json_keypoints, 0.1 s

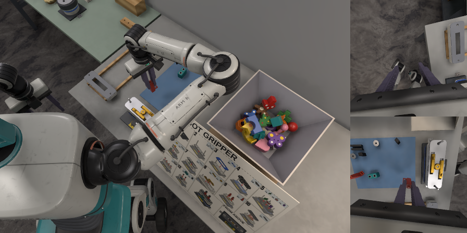R 436 -248 120, 1 0 -100, -59 81 0, 16. L 319 140 119, 0 0 -100, 67 -74 0, 70. Base. Camera -83 -388 900, 42 5 -90, -2 -100 -7
{"right": {"points": [434.7, -248.4, 240.2, 446.3, -262.8, 120.3, 425.1, -233.9, 120.1]}, "left": {"points": [319.7, 140.1, 239.1, 349.4, 106.8, 119.0, 289.4, 173.6, 119.2]}, "base": [0.0, 0.0, 0.000]}

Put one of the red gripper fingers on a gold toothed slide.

{"right": {"points": [405.5, -245.1, 254.1, 411.6, -253.3, 134.1, 399.0, -237.5, 134.1]}, "left": {"points": [319.5, 140.0, 239.3, 349.2, 106.8, 119.2, 289.3, 173.6, 119.4]}, "base": [0.0, -0.1, 0.000]}
